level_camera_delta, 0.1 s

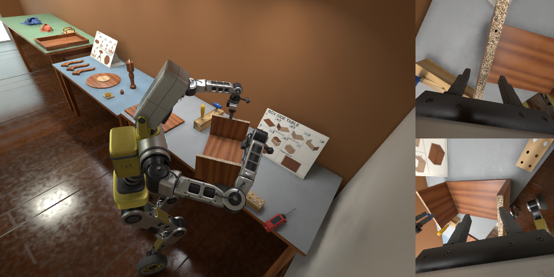R 264 765 770, -5 91 42, -11 41 -90, 60. L 238 833 1176, 0 100 0, -23 0 -97, 60. Base. Camera 1780, 6 66 75, 100 -9 0

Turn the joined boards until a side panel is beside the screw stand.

R452526502478505501500 L500500500 B500500500
